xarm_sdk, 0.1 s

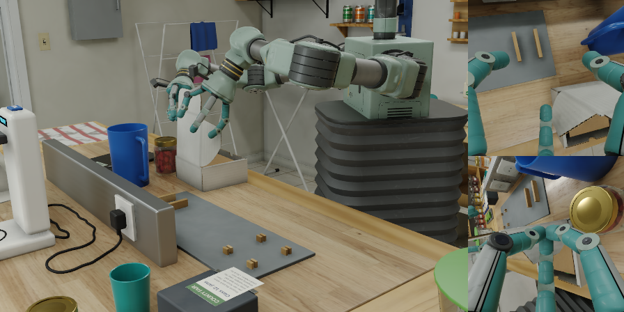R 642 -60 181, 19 80 -57, -33 -50 -80, 0, tips 0 -8 146, 7 3 147, -6 4 147. L 576 203 209, 58 4 -82, 67 -59 44, 92, tips 0 54 146, 47 -27 146, -47 -27 147. Base. Camera 555 1543 508, -5 -96 -28, -100 6 -3
right.set_servo_cartesian([642.4, -59.6, 180.9, -125.7, 9.8, -20.4])
right.set_gripper_position(0)
right.move_thumb(0.0, -8.0, 146.1)
right.move_index(7.1, 3.1, 146.6)
right.move_middle(-5.8, 3.7, 146.9)
left.set_servo_cartesian([575.8, 202.6, 209.1, 151.5, -21.7, 59.9])
left.set_gripper_position(550)
left.move_thumb(0.0, 53.9, 146.3)
left.move_index(46.8, -27.3, 146.4)
left.move_middle(-46.6, -27.0, 146.8)
base.move(0.0, 0.0, 0.0)

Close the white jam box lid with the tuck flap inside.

right.set_servo_cartesian([636.3, -55.6, 179.9, -125.6, 9.8, -20.5])
right.move_thumb(0.0, -5.0, 144.4)
right.move_index(2.1, 0.8, 143.8)
right.move_middle(-1.9, 1.0, 144.3)
left.set_servo_cartesian([571.3, 194.6, 208.2, 151.6, -21.7, 59.9])
left.set_gripper_position(553)
left.move_thumb(0.0, 54.5, 146.3)
left.move_index(46.3, -27.0, 146.4)
left.move_middle(-46.8, -27.3, 146.8)
base.move(0.0, 0.1, 0.0)
